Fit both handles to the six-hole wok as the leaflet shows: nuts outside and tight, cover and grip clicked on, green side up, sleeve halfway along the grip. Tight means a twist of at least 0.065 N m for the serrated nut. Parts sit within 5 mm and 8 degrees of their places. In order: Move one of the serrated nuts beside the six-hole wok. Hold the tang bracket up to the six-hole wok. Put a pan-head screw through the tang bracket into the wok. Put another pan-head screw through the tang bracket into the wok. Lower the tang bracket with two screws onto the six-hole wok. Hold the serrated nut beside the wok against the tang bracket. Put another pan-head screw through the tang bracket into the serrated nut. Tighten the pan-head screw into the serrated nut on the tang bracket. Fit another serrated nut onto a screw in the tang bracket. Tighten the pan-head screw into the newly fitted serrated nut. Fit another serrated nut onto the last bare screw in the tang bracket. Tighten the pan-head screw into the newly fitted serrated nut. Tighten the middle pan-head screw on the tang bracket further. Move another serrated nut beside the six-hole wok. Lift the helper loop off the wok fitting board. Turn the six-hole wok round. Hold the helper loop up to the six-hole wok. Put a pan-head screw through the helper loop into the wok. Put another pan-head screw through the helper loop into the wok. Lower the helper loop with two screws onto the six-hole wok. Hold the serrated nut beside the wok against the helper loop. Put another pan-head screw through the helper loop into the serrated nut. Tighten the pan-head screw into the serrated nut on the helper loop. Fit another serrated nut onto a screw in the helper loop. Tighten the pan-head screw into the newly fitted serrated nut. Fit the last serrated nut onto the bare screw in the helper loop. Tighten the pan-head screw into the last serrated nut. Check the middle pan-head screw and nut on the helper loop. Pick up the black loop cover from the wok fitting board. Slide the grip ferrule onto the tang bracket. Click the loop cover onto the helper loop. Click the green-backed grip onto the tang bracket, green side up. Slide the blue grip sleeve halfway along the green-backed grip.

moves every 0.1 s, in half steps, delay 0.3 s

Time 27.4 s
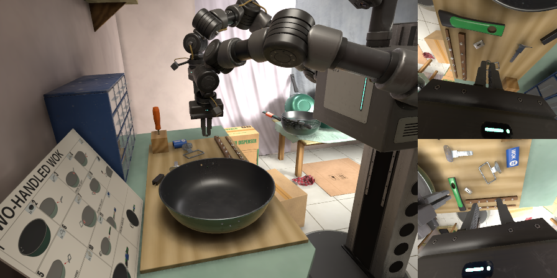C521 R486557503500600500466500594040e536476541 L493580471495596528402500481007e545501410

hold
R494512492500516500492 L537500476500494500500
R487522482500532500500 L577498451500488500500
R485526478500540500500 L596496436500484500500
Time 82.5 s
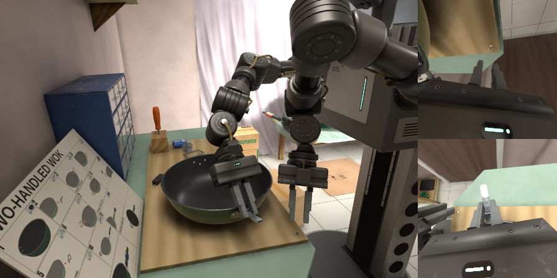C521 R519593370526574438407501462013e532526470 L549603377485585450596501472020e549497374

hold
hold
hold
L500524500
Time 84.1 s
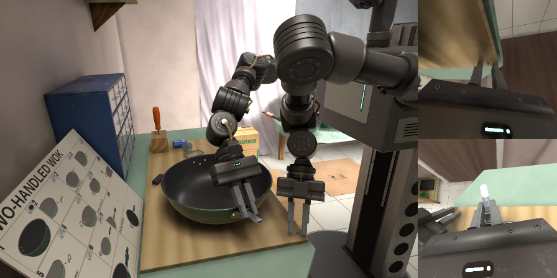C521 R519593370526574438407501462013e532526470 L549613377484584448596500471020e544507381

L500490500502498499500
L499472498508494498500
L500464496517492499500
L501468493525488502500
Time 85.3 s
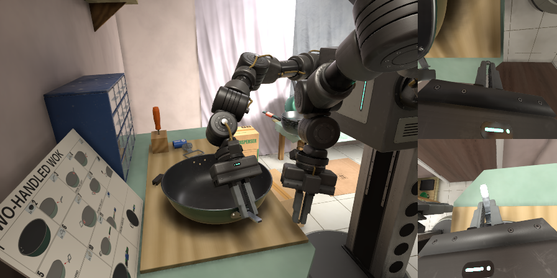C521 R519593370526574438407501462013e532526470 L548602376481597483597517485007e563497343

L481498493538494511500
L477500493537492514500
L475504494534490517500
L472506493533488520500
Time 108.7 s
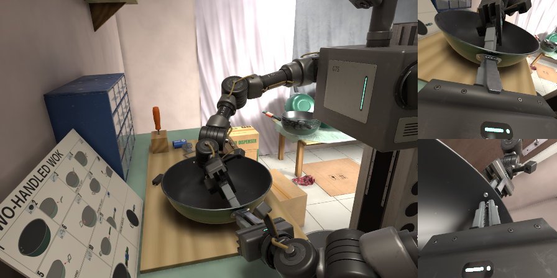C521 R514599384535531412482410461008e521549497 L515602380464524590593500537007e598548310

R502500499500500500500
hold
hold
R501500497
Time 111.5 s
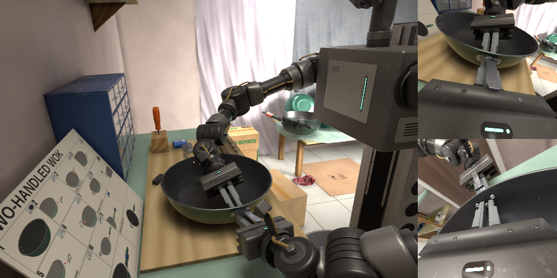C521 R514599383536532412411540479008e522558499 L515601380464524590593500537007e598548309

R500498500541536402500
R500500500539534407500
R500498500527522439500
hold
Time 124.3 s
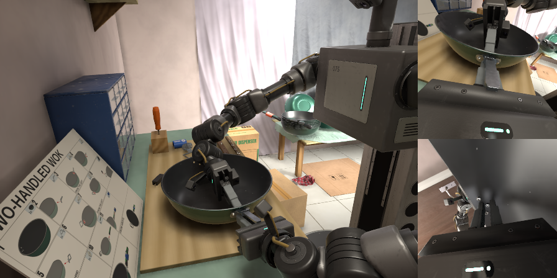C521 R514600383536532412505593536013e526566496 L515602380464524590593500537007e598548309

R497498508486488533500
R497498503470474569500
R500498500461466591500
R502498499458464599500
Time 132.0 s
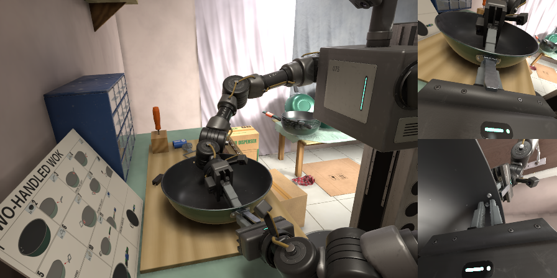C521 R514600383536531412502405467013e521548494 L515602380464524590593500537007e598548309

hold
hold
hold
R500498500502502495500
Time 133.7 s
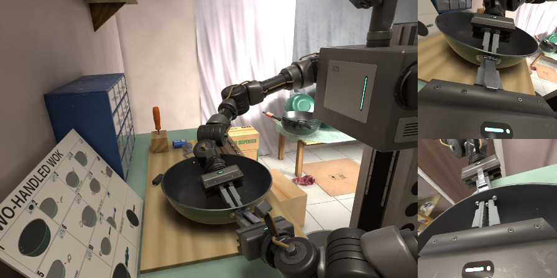C521 R514600382536532412407520469008e522557498 L515601380464524590593500537007e598548309

R500498500541536404500 L500500500
R500498500542538401500
R500500500540536405500
R500500500525522435500
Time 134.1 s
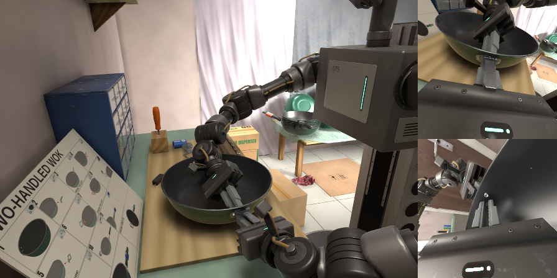C521 R514600383536532412441581505008e524562498 L515602380464524590593500537007e598548309

R500500500510510473500
hold
R500500500500500500500
hold
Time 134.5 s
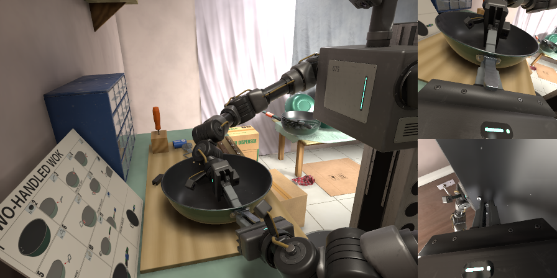C521 R514600382536532412502594535008e526566496 L515602380464524590593500537007e598548309

hold
R500500500501500502510
R500500500500500500505
hold
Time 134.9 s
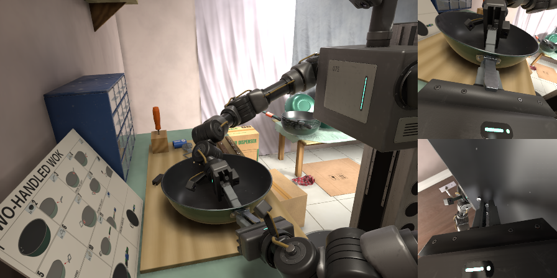C521 R514600382536532412505593535008e526566496 L515602380464524590593500537007e598548309

R500502500
hold
hold
hold
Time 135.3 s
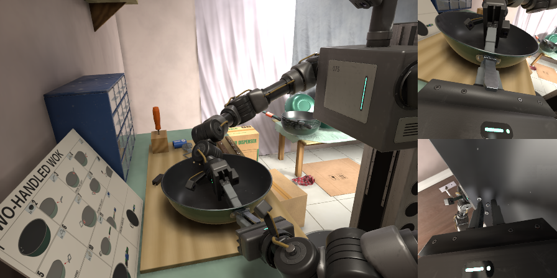C521 R514599382536532412505593536017e526566496 L515602380464524590593500537007e598548309

hold
hold
R500498504
R497496508497498508500
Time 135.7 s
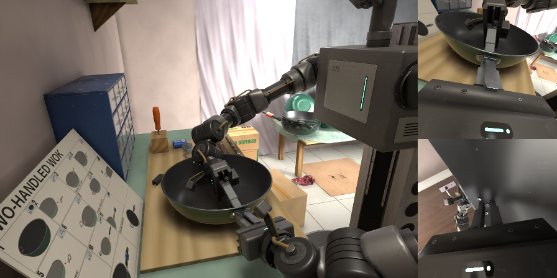C521 R514600382536532412505593536013e526566496 L515602380464524590593500537007e598548309

R496498506484486541500
R499498503468474574500
R500500500460466594500
R501498502458464599500
R500500500458464601500
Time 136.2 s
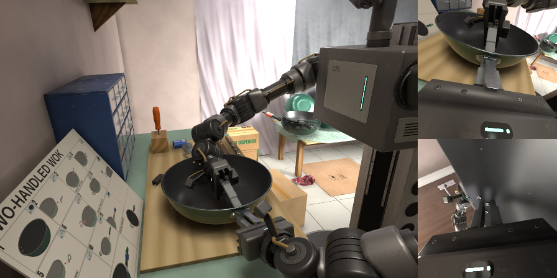C521 R513599383535532412493595532013e525565497 L515602380464524590593500537007e598548309

R501500502458464599500
R500500500458464599500
R500498500458464599500
R502498499458464599500
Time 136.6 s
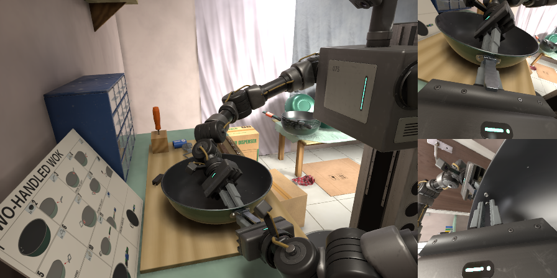C521 R513599383535532412436577502013e523560499 L515602380464524590593500537007e598548309

R500500500459464598500
R501500502459464598500
R501500502459464596500
R500500500457464597500
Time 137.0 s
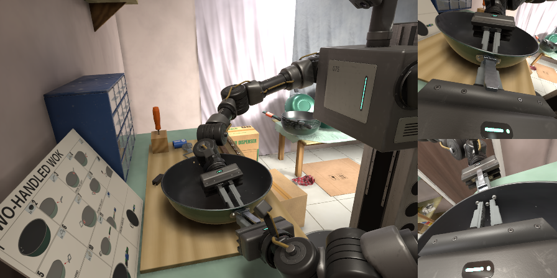C521 R514599383535532412407504464013e521556499 L515602380464524590593500537007e598548309

R500500500458464599500
R500498500458464601500
R500500500461466593500
R501500497475478560500
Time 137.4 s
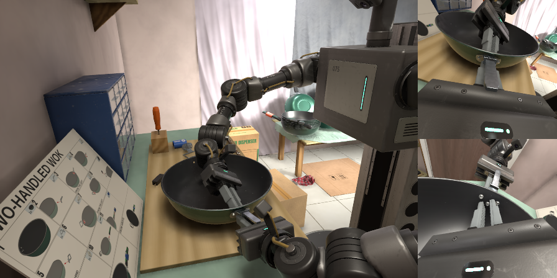C521 R514599383536532412440435453013e521551498 L515602380464524590593500537007e598548309

R502502495489492523500
R504502494497498503500
hold
hold
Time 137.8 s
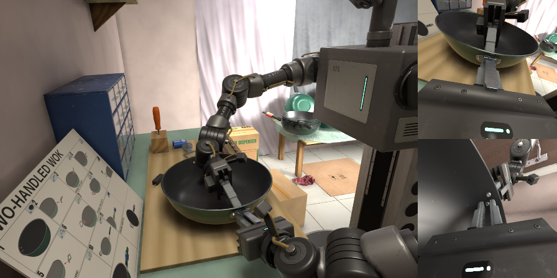C521 R514599383536532412500406466013e521547495 L515602380464524590593500537007e598548309

hold
R500500500500500500487
hold
hold
hold
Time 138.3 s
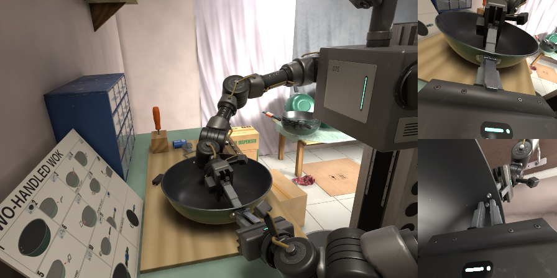C521 R514600382536532412502406467013e521548494 L515602380464524590593500537007e598548309

R500498500510508478500
R500498500526522442500
R500500500537532413500
R500500500541536402500
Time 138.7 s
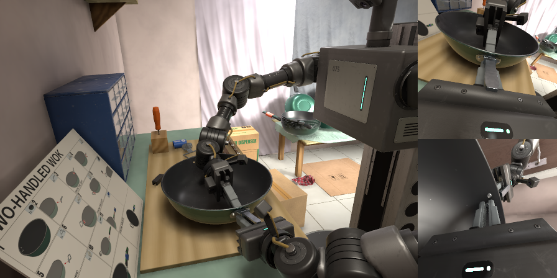C521 R514600382536532412501406467007e521548494 L515602380464524590593500537007e598548309

R500500500540536400500
R500498500542538399500
R500498500542536401500
R500500500541536402500 L501500502
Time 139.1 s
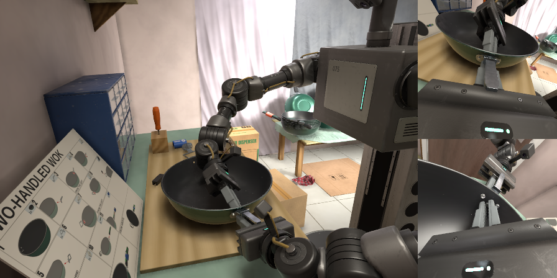C521 R514600382536532412442434452007e521550496 L515602380464524590593500537007e598548309

R500500500541536402500
R500500500542536401500
R500500500542536401500
R500500500541536402500
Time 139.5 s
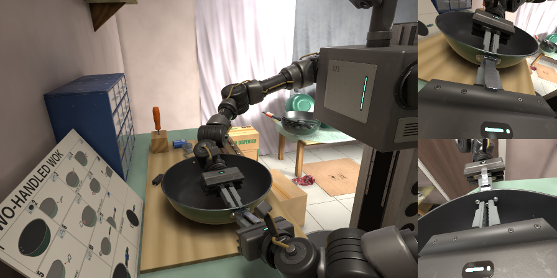C521 R514600382536532412407504464007e522555498 L515602380464524590593500537007e598548309

R500498500541536402500
R500500500542536401500
R500500500542536401500
R500498500542538401500
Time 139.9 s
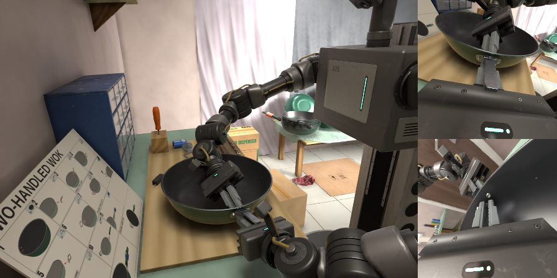C521 R514600382536532412429570496007e523560498 L515602380464524590593500537007e598548309

R500500500533530423500
R500500500516514459500
hold
hold
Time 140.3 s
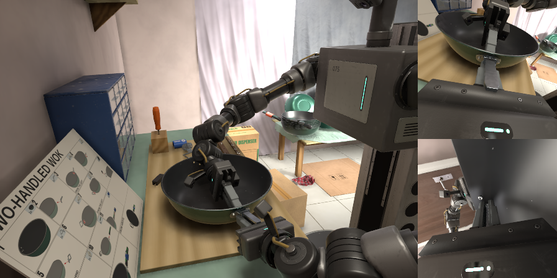C521 R514600382535532412493594532007e525565496 L515602380464524590593500537007e598548309

R500498500500500500510
R500498500500502500505
hold
hold
R501500502
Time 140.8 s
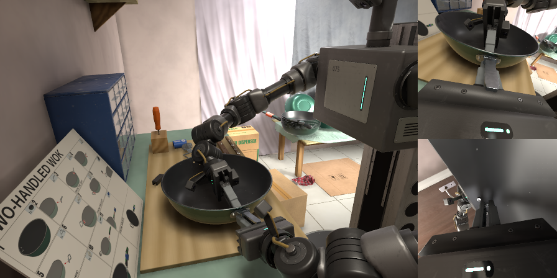C521 R514600382536532412504593536007e526565495 L515602380464524590593500537007e598548309

R500500504
R497498508496496506500
R496496506483486539500
R497498503469472576500
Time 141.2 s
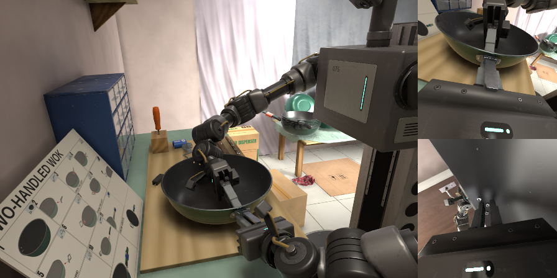C521 R514599382535532412505593536012e526566496 L515602380464524590593500537007e598548309

R500500500460466595500
R502498499458464599500
R501500502458464599500
R501500502458464599500
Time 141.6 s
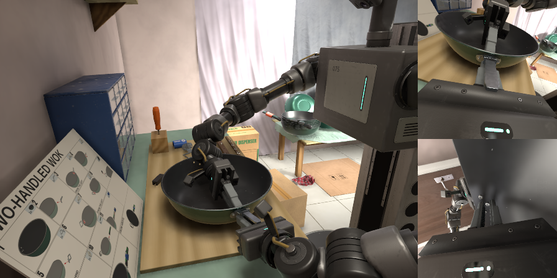C521 R513599383535532412477594525012e525564498 L515602380464524590593500537007e598548309

R500500500458464601500
R500498500458464601500
R500498500458464599500
R501500502457464597500
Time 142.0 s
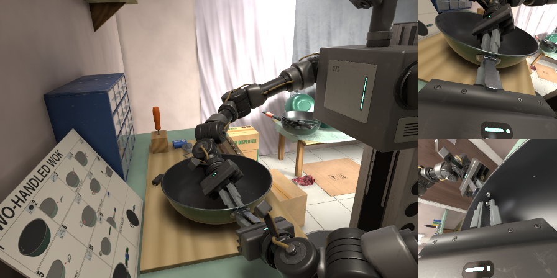C521 R513599383535532412419558488012e522559499 L515602380464524590593500537007e598548309

R500500500458462599500
R500500500459464598500
R500500500458464599500
R501500502458464599500
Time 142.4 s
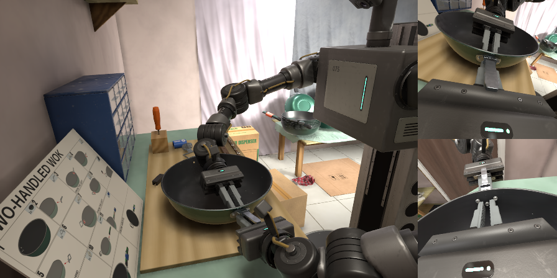C521 R513599383535532412408495461012e521554499 L515602380464524590593500537007e598548309

R500500500458464599500
R502500499461466593500
R501500497473478561500
R502502495
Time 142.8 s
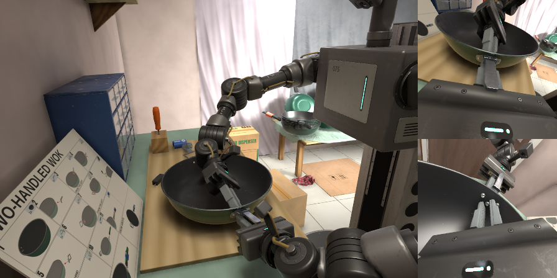C521 R513599383536532412456422454012e521550497 L515602380464524590593500537007e598548309

R502502495
R503500497500500500500
R500500500
hold
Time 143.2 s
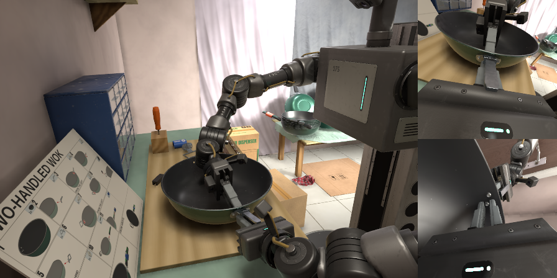C521 R514599383535532412502406467012e521547495 L515602380464524590593500537007e598548309

hold
R500500500502500499488
hold
R500500500500500500500
hold
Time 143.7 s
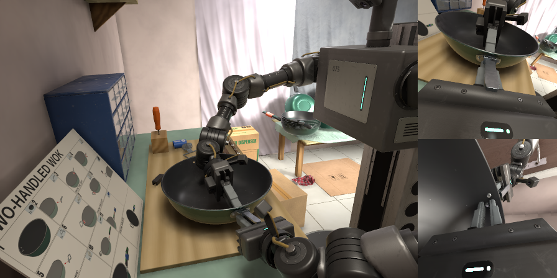C521 R514600382535531412502406467012e521548494 L515602380464524590593500537007e598548309

R500498500501502493500
R500498500517514461500
R500500500532528426500
R500500500540536405500
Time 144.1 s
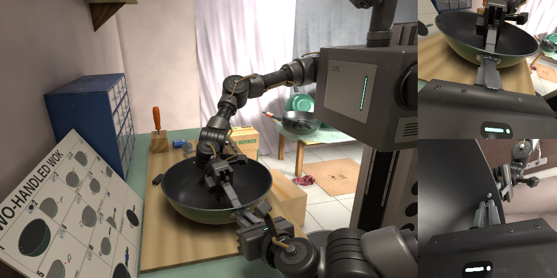C521 R514600382536532412502406467007e521547494 L515602380464524590593500537007e598548309

R501500502541536402500
R500498500542536399500
R500498500541536402500
R500498500541536402500
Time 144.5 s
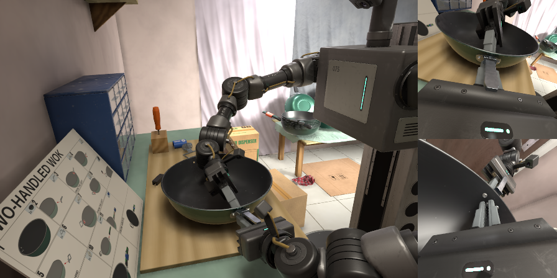C521 R514600382535532412466417456007e521550496 L515602380464524590593500537007e598548309

R500498500542536399500
R500498500542538399500
R500498500541538402500
R500498500541536402500
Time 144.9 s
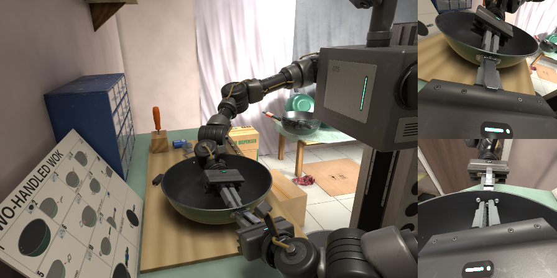C521 R514600382536532412411483458007e521554498 L515602380464524590593500537007e598548309

R500498500541536402500
R500498500542536399500
R500500500541536402500
R500500500541536402500
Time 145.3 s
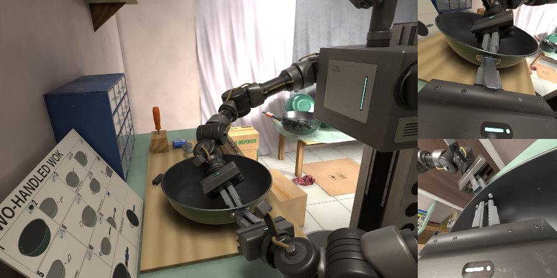C521 R514600382535532412418556487007e523559498 L515601380464524590593500537007e598548309

R500498500539534407500
R500498500525522440500
R500500500511510475500
hold
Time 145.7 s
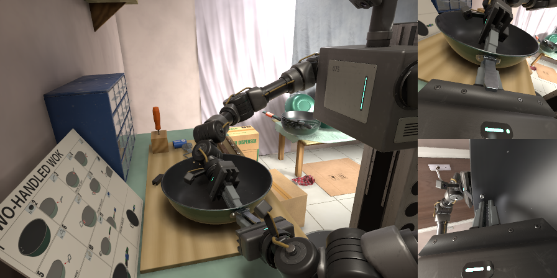C521 R514600382536532412476594524007e525564497 L515602380464524590593500538007e598548309

hold
R500498500498500501510
R500498500500500500505
hold
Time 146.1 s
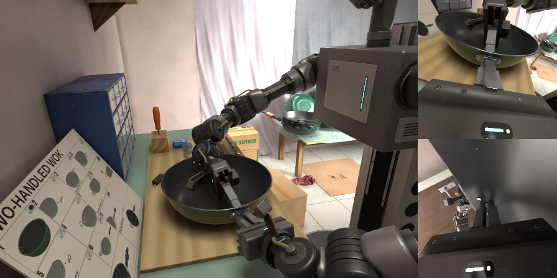C521 R514600382535532412504593536007e526566496 L515602380464524590593500537007e598548309

hold
R501502502
R498500505
R496498506496498506500
R498496505483486539500
